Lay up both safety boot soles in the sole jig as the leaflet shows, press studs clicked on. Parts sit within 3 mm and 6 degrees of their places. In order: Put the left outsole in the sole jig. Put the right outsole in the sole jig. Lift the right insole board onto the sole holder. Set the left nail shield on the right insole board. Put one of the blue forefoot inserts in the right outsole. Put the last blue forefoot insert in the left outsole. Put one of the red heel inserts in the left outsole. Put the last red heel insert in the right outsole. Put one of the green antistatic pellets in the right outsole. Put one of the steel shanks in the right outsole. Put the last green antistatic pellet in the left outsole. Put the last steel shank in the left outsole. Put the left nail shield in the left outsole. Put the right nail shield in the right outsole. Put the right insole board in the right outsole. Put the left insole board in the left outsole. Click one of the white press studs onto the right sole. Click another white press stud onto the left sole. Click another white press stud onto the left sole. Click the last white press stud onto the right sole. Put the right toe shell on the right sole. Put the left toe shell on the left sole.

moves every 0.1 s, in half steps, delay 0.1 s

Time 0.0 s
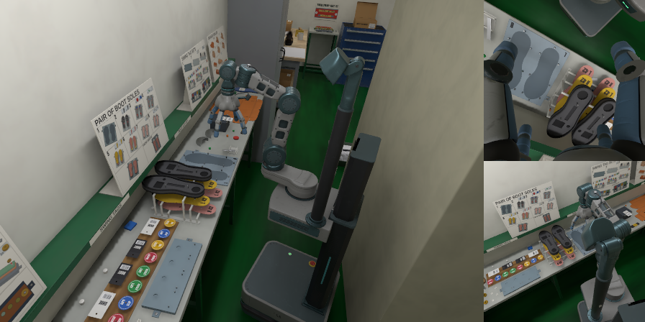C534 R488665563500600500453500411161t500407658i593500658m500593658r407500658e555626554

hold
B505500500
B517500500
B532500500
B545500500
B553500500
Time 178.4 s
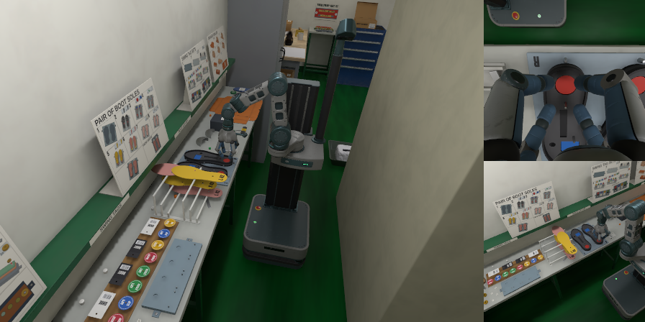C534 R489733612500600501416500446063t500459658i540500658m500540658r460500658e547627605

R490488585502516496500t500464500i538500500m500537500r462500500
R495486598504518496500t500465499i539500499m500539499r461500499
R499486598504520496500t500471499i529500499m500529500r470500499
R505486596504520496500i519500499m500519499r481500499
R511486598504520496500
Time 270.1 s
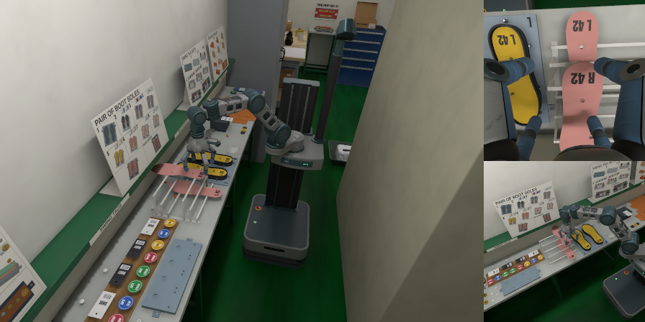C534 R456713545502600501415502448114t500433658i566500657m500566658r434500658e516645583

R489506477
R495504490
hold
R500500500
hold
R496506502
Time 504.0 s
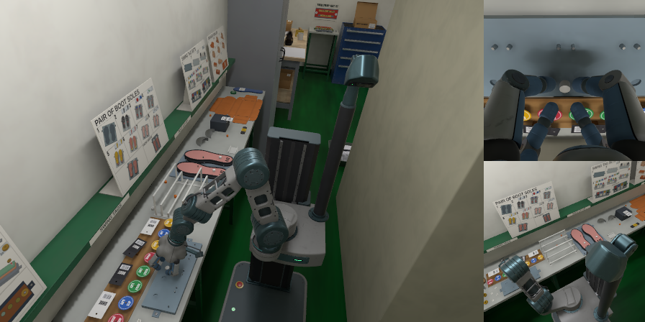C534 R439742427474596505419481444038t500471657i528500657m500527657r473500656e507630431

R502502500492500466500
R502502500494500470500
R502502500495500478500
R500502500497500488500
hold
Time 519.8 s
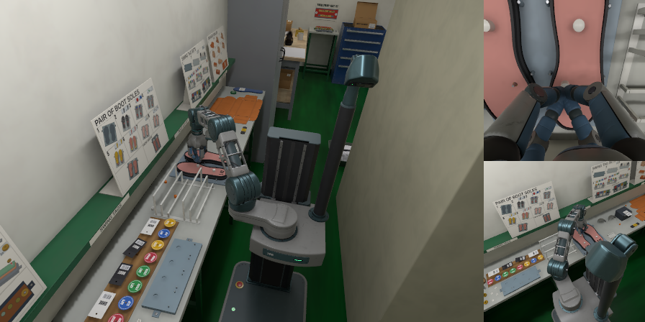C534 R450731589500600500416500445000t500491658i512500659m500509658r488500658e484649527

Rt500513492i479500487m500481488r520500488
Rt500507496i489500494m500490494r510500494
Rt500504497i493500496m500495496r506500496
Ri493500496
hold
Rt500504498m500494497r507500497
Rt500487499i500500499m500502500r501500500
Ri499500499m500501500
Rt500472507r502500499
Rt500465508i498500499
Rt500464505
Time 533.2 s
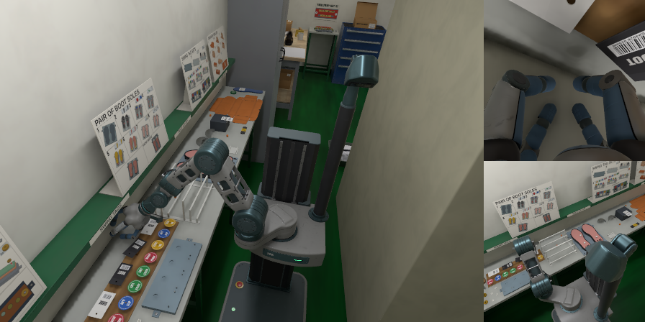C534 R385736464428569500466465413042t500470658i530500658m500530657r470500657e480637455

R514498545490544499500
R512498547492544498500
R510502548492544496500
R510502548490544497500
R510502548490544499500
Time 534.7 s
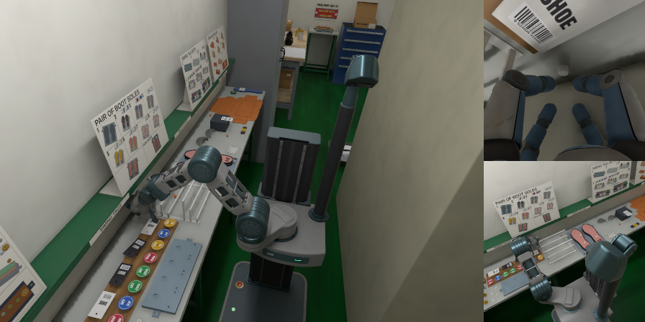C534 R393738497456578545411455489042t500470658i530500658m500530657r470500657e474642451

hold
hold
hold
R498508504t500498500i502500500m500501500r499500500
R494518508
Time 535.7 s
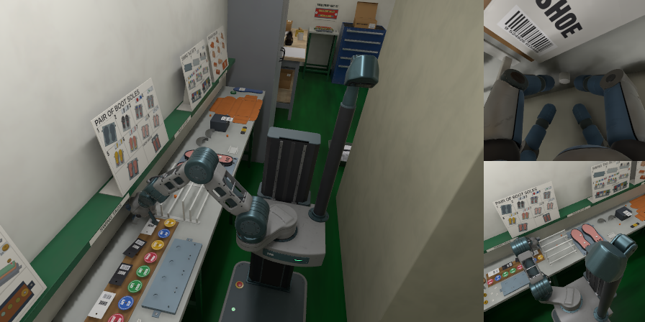C534 R392743498456578545411455489045t500468658i532500658m500532657r468500657e472644452

hold
R500504500
R500508500
R500510500
R500512498
hold
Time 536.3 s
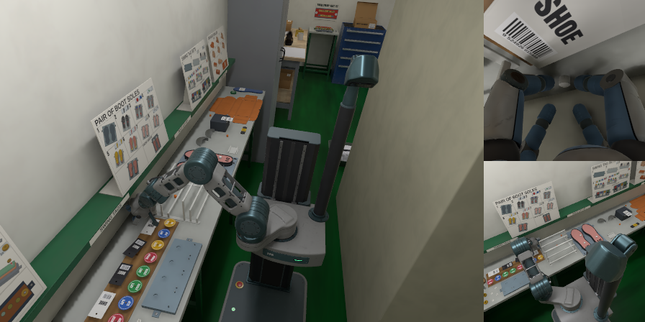C534 R392744498455578545411455489045t500468657i531500657m500532657r468500657e471645453

R500498500
R500498500
hold
hold
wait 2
Rt500511500i489500500m500489500r511500500
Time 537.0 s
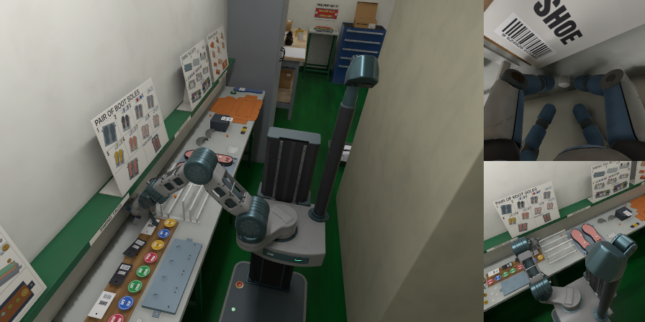C534 R392744498456578545411455489045t500468658i532500658m500532657r468500657e471645453

R500502500t500512500i488500500m500488500r512500500
Rt500512500i487500500m500488500r512500500
R500502500t500503498i495500498m500496498r505500498
R500502500t500503497i494500496m500495497r505500497
R500504500t500503498
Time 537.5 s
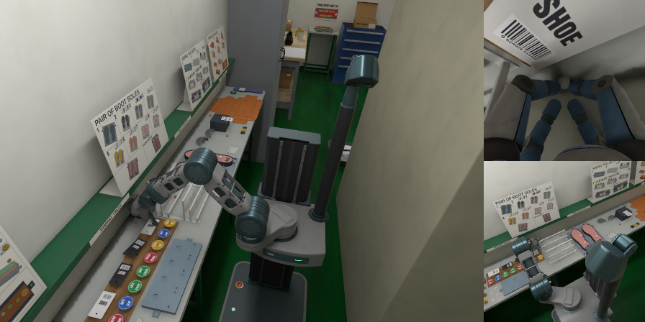C534 R392745498456578545411455489022t500479657i521500657m500519656r481500656e471645453

Rt500505499i493500498m500495499r504500499
R500502500i493500498
hold
R500504500
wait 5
R506494496
R509482490
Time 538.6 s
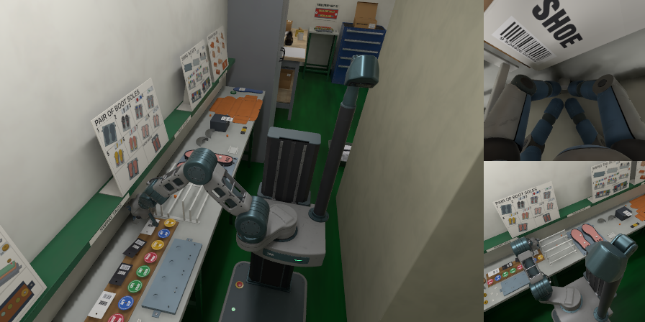C534 R392745498456578545411455489015t500480657i520500657m500514655r485500655e471645452

R515466485
R517458485m500501500
R515466487
R510476491
R504488496
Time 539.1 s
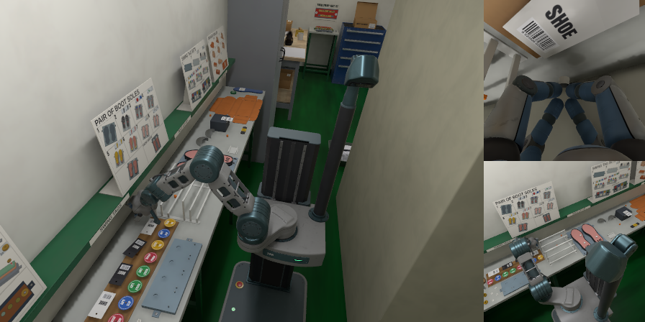C534 R396737494455578544411455489014t500482656i516500656m500515655r485500655e477640449

Rm500499500
R500500500t500502499r501500500
hold
hold
R496508504
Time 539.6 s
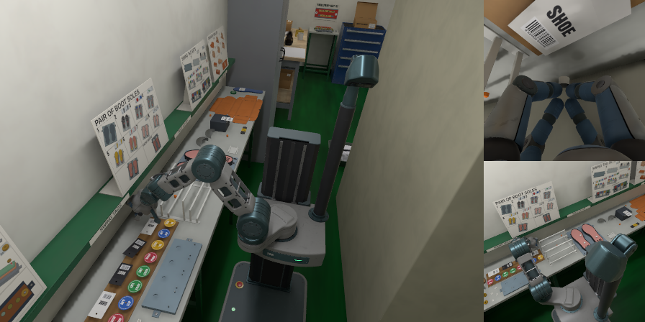C534 R396736494456578545411455489013t500482656i516500656m500514655r486500655e478640449

R491520510
R485530515
R483534517
R485528513
R491520510
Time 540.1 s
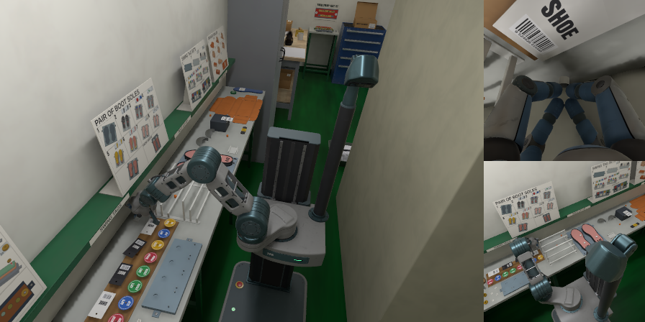C534 R393742497456578545411456489013t500482656i516500656m500514655r486500655e472644452

hold
hold
hold
Rt500501500i499500500m500502500r498500500
Rt500495500i505500500m500507501r492500501
Rt500489501i512500501m500514502r486500502
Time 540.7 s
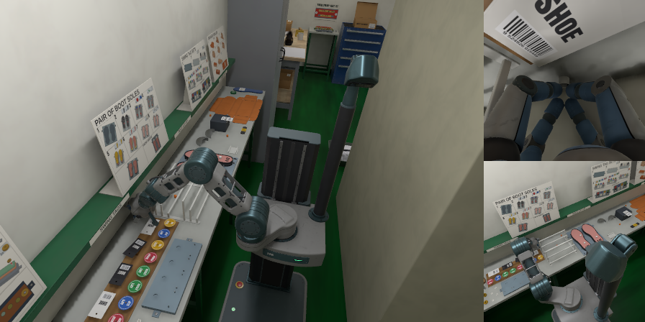C534 R392744498456578545411455489014t500482656i516500656m500515655r485500655e471645453

Rt500488501i514500502m500514502r486500502
hold
hold
hold
hold
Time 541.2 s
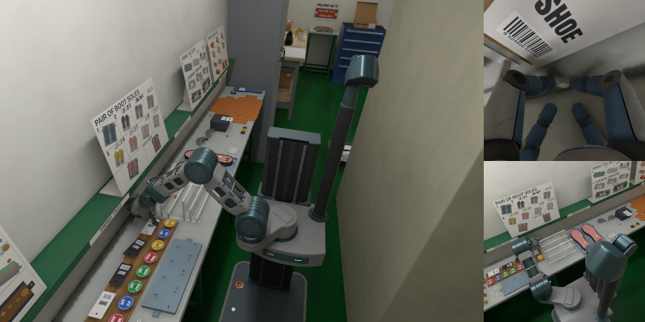C534 R392744498456578545411455489041t500470657i530500658m500530657r470500657e471645453

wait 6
R496500502t500503499i495500498m500496498r505500498
R494500506t500512495i480500491m500481492r519500492
R496502506t500504499i493500498m500493498r507500498
R500504502t500513495i480500491m500480491r520500491
R500506500t500499501i501500501m500501501r499500501
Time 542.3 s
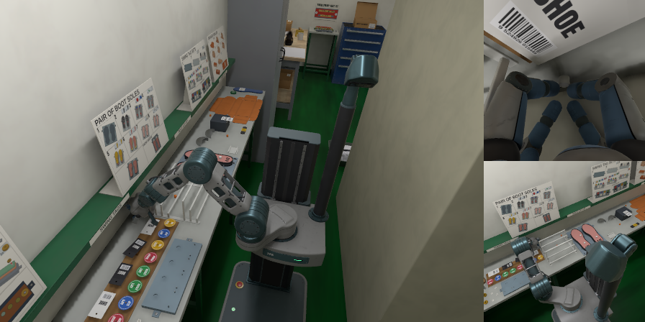C534 R391744499456578545411456489020t500479654i517500653m500517653r483500653e470645453

R500506500t500509496i486500494m500487494r514500494
R500506500t500492505i513500507m500513507r487500507
R500506500t500491505i516500507r487500506
Rt500488506i518500508
Rt500495502i519500507
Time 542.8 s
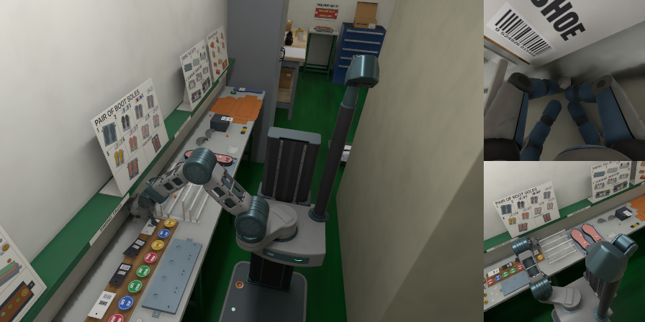C534 R391744499455577545411455489032t500473658i514500652m500524657r476500657e470646453

Rt500500499i520500508
Ri507500502
Ri503500501
Rt500504500i496500500m500495500r504500500
hold
Ri496500500m500495499r504500500
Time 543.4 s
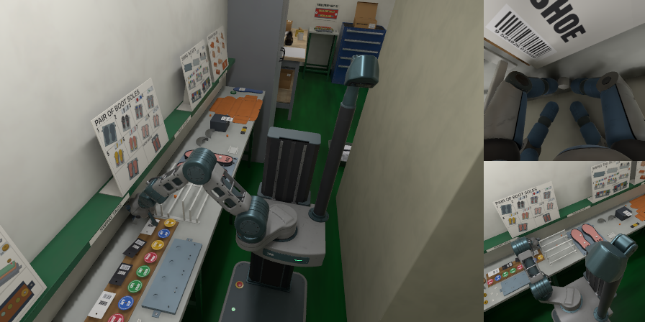C534 R391745499455578545411455489029t500476657i524500657m500524658r476500657e470646453

Rt500499500i501500500m500495500r504500500
Rr504500500
Rt500501500i499500500m500499500r501500500
Rt500504499i494500498m500496497r504500498
hold
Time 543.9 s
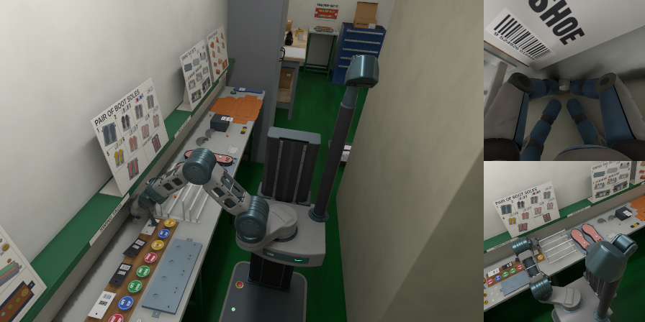C534 R391745499456578545411455489022t500477657i523500657m500518657r481500657e470646453

R500502500t500504499i493500498m500496498r504500498
R500502500t500503499i495500498m500499500r501500499
Rt500502499m500501500
Rr499500500
hold
Rm500499500
Rt500503499i495500498r501500500
hold
R502496498
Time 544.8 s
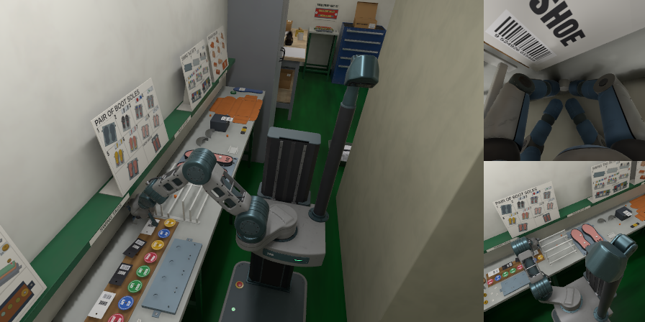C534 R391745499456578545411455489018t500478657i521500657m500515655r484500655e470646453

R506490496
R508482494
R508478492i496500499m500501501r499500501
R506482492
R504488494t500502499m500501500r499500500
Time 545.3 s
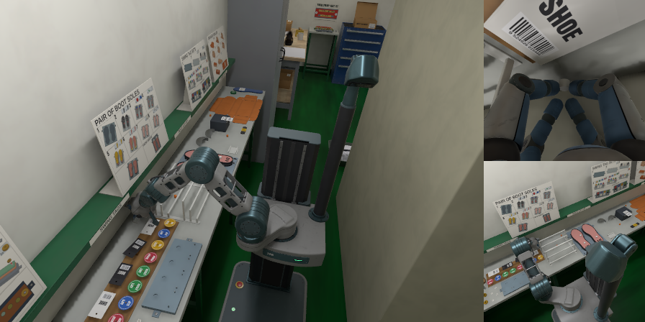C534 R393742497456578545411455489018t500478657i522500657m500515656r483500656e473644452

hold
R502498500
hold
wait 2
R506490496
R511478487
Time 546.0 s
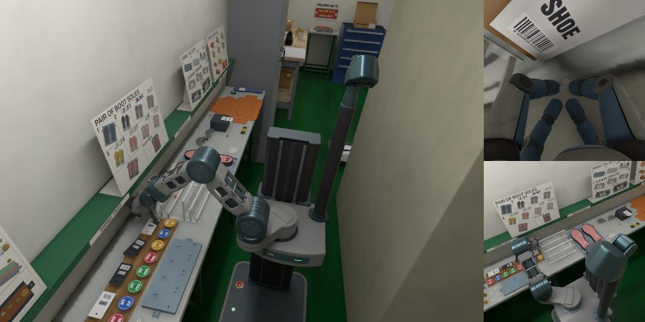C534 R394741497456578545411456489019t500478657i522500657m500516655r483500655e474643451

R523466475500498500500
R534462466500494500500
R544470456500488500500
R549482449500482500500
R553494441500478500500
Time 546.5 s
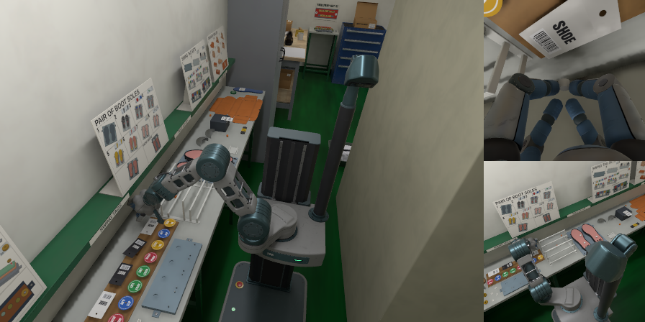C534 R401733488453578542412455484019t500478657i522500657m500516655r483500655e486635446

R559498435500474498500
R563500433500474498500
R563500433500474500500
R563500433500476500500
R563500435500476498500
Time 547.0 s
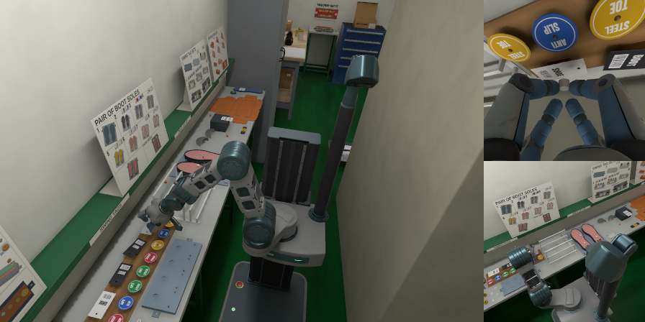C534 R417733471444577530418455464019t500478657i522500657m500516655r483500655e503629440

R563502435500478498500
R563502433498478498500e569494472
R563502435498478500500e571500470
R561500437500480500500e567500475
R549504447500484498500e551500481
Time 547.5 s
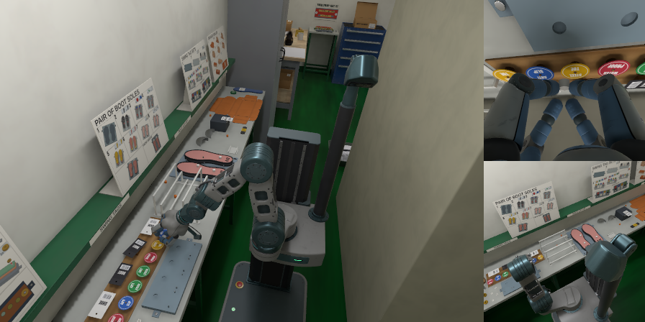C534 R433733453439577518427455448019t500478657i522500657m500516655r483500655e520628433

R538510458500486498500e533502488
R529524471500490500500e510506493
R517536481500494500500e488510497
R507536490e482512497
R504526496
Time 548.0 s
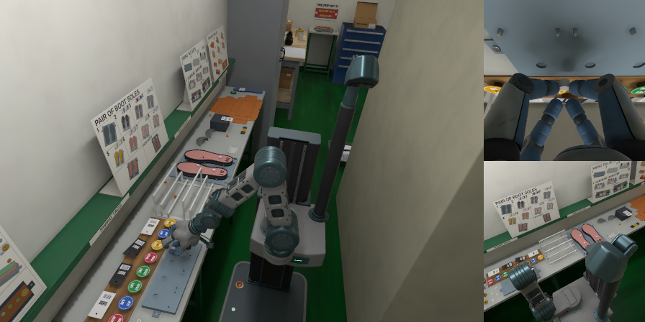C534 R441738445438578512432456442019t500478657i522500657m500516655r483500655e522629431

R502512500
R500506502
hold
hold
hold
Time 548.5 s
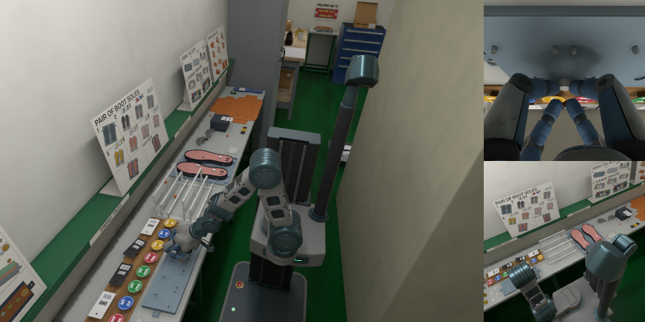C534 R441741444438578512432456442019t500478657i522500657m500516655r483500655e521630432

R500502500
R500506500
R500510500
R500512500
R500500500
hold
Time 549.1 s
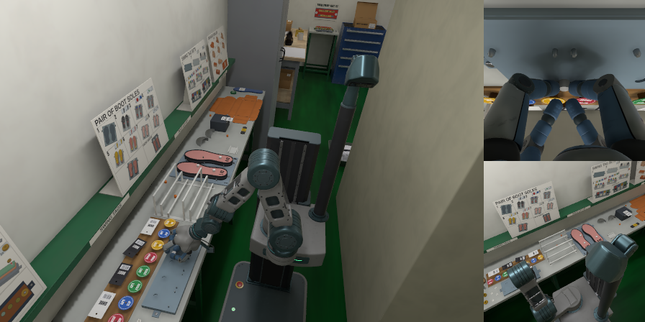C534 R441742445438578512432455442019t500478657i521500657m500516655r483500655e520631432

hold
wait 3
Rt500502500i496499498
Rt500501500i498500499
Rt500499500i501500500m500501500r499500500
Rt500497500i503500500m500503500r497500500
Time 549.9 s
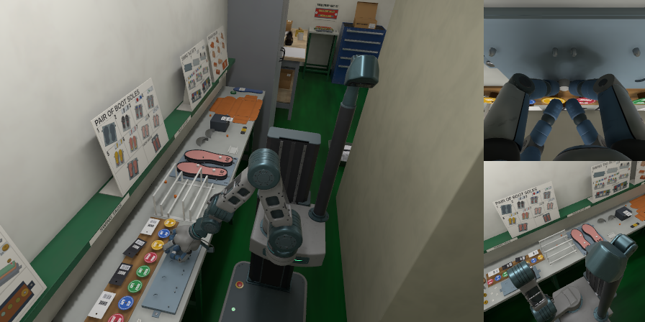C534 R441742444438578512432456442019t500478657i522500657m500516655r483500655e520631432

Rt500495500i505500500m500505500r495500500
Rt500492500i508500500m500510501r491500501
Rt500491501i508500501m500510502r491500502
Rt500491501i508500501
Rt500492502i508500501m500505501r496500501
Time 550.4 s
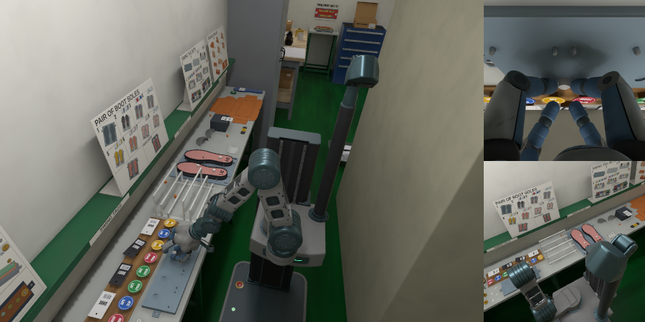C534 R441741444438578512432455442035t500472656i527500657m500526656r474500657e520630432

R502504500t500493502
R502502500t500495502i503500501m500501500r499500500
R502502500t500501500i496500499m500495498r505500498
R502500500i494500499m500494498r506500498e506502500
R502500500497500490500e506502500
